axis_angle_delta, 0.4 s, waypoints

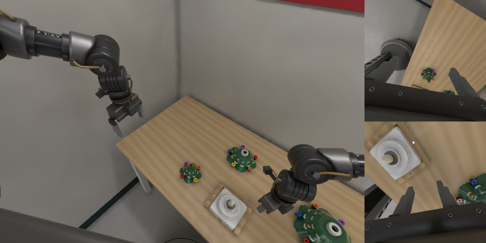R 356 -265 153, 1 0 -100, 60 -80 0, 50. L 501 298 338, 0 0 -100, 94 -34 0, 110. Base. Camera 128 13 813, 66 13 -74, 19 -98 0

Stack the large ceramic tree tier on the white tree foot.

right position: 0.5 -11.7 0.3; rotation: -0.36 0.75 0.56 0.5; gripper: 6.9
left position: 0.0 0.2 0.0; rotation: -0.04 0.49 0.87 0.2
base: 0.0 0.0 0.0
